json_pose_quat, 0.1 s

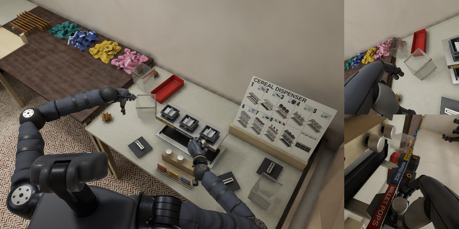R 530 -326 193, 79 -46 -40, 50 86 1, 34, tips 16 22 125, 23 70 126, 7 71 125, -10 42 56, -22 42 51. L 651 69 308, 0 1 -100, -100 3 0, 77, tips 15 -1 124, 24 -92 126, 6 -93 126, -10 -40 66, -22 -39 59. Base. Camera -195 -320 1337, 61 11 -78, 12 -99 -5
{"right": {"position": [0.530, -0.326, 0.193], "rotation": [0.528, 0.220, 0.808, -0.140], "gripper": 0.034, "thumb": [0.016, 0.022, 0.125], "index": [0.023, 0.070, 0.126], "middle": [0.007, 0.071, 0.125], "ring": [-0.010, 0.042, 0.056], "little": [-0.022, 0.042, 0.051]}, "left": {"position": [0.651, 0.069, 0.308], "rotation": [0.003, -0.695, 0.719, 0.000], "gripper": 0.077, "thumb": [0.015, -0.001, 0.124], "index": [0.024, -0.092, 0.126], "middle": [0.006, -0.093, 0.126], "ring": [-0.010, -0.040, 0.066], "little": [-0.022, -0.039, 0.059]}, "base": [0.000, 0.000, 0.000]}

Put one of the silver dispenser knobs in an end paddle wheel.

{"right": {"position": [0.528, -0.325, 0.193], "gripper": 0.054, "thumb": [0.015, 0.011, 0.125], "index": [0.023, 0.080, 0.126], "middle": [0.007, 0.082, 0.125], "ring": [-0.010, 0.042, 0.059], "little": [-0.022, 0.041, 0.054]}, "left": {"middle": [0.006, -0.093, 0.125], "ring": [-0.010, -0.041, 0.065], "little": [-0.021, -0.039, 0.059]}}
